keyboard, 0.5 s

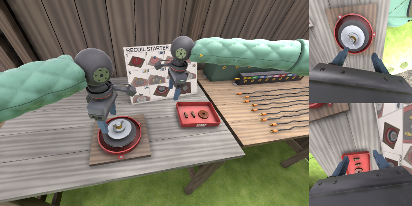R 114 418 502, -1 100 0, -20 0 98, 72. L -135 391 300, 0 100 0, -12 0 -99, 70. Base. Camera 560, 4 70 71, 100 -6 0

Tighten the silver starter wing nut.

R> a1 L> a38 r28 s72 B 0 0 -0.1
